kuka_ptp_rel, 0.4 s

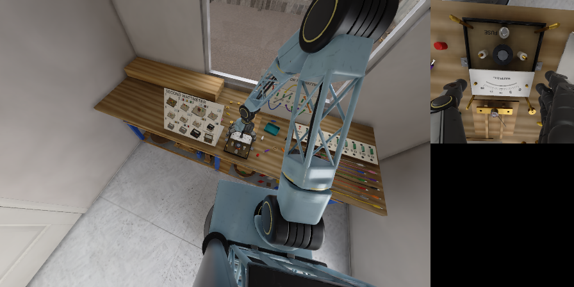R joints -4 39 14 126 -37 16 -29, 566 143 828, 5 0 -100, 18 98 1, 147, tips 0 -87 176, 30 95 175, 0 83 178, -30 95 176. Torso joints 529. Base. Camera 5 216 1663, 48 10 -87, 20 -98 0

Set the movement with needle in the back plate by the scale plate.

PTP_REL {A1 0.37, A2 -0.56, A3 0.48, A4 0.21, A5 0.28, A6 0.43, A7 -0.25}
GRIP(151.2)
SET_index({index_x 0.0, index_y 20.5, index_z -13.4})
SET_middle({middle_x 0.0, middle_y 1.1, middle_z 0.0})
SET_ring({ring_x 0.0, ring_y 20.0, ring_z -13.0})
